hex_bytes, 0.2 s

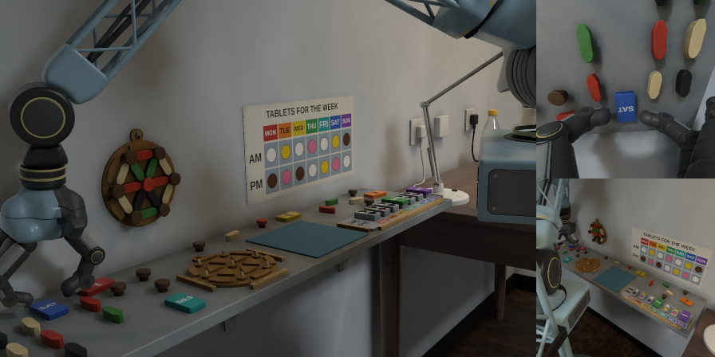R -342 318 765, -11 99 5, -72 -4 -69, 42, tips 0 -34 158, 30 125 156, 0 31 161, -30 125 157. Camera 340, -1 19 98, 100 4 0

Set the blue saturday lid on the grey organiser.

80480086680381E802B9D800800800800800800800800800800800800
